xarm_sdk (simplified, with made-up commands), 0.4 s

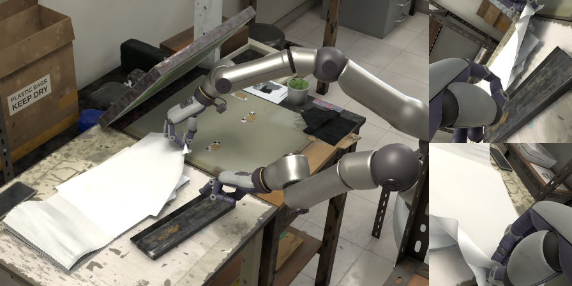R 718 -371 66, 3 6 -100, 100 9 3, 0, tips 16 36 138, 22 49 130, 5 54 133, -13 61 134. L 625 -62 91, 40 11 -91, -70 68 -23, 0, tips 36 -86 104, 29 -124 133, 5 -27 83, -11 -25 77. Camera 771 1292 1321, -7 -80 -60, -100 6 4
right.set_servo_cartesian([717.8, -370.5, 65.6, 178.2, -3.4, 95.2])
right.set_gripper_position(0)
right.move_thumb(16.4, 35.8, 138.1)
right.move_index(22.4, 49.5, 130.4)
right.move_middle(5.5, 53.6, 133.4)
right.move_ring(-12.6, 60.8, 133.9)
left.set_servo_cartesian([624.7, -62.2, 90.7, -165.9, 20.2, -129.1])
left.set_gripper_position(0)
left.move_thumb(35.8, -86.0, 103.8)
left.move_index(29.4, -123.7, 132.9)
left.move_middle(5.5, -27.5, 83.3)
left.move_ring(-10.6, -24.8, 77.0)

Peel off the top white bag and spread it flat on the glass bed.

right.set_servo_cartesian([707.8, -385.5, 64.5, 178.3, -3.4, 94.7])
right.move_thumb(17.0, 41.4, 137.0)
right.move_index(22.5, 44.3, 127.5)
right.move_middle(5.5, 52.4, 132.7)
right.move_ring(-12.8, 60.5, 133.3)
left.set_servo_cartesian([615.1, -44.4, 100.3, -166.4, 19.3, -127.7])
left.move_thumb(36.6, -85.9, 103.8)
left.move_index(29.3, -123.1, 133.2)
left.move_middle(5.5, -27.2, 83.5)
left.move_ring(-10.5, -24.8, 76.9)
